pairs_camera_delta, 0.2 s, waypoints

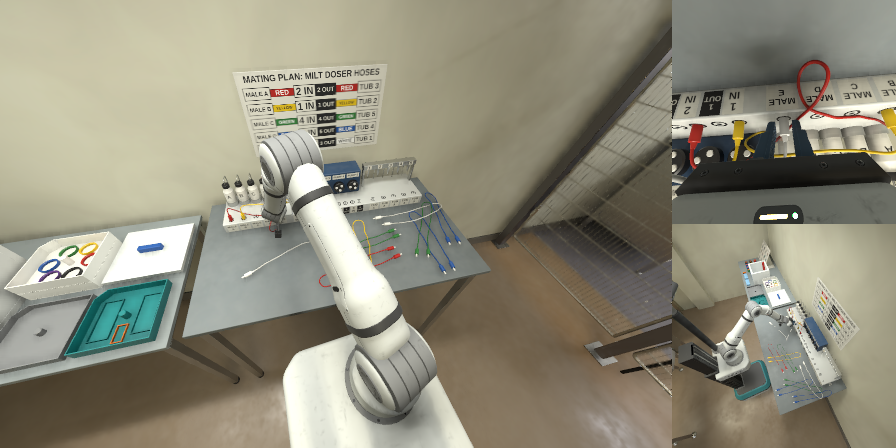R -245 -55 972, -16 -5 99, -97 16 -16, 22. Base. Head -17 47. Camera 747, 0 -68 -73

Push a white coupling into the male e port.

position x=+6 y=-2 z=-43 rotation rx=+0.0 ry=-0.7 rz=+0.0 grip=+6 | base forward=+0 left=+0 turn_left=+0.0 | head pan=+0.0 tilt=-0.2
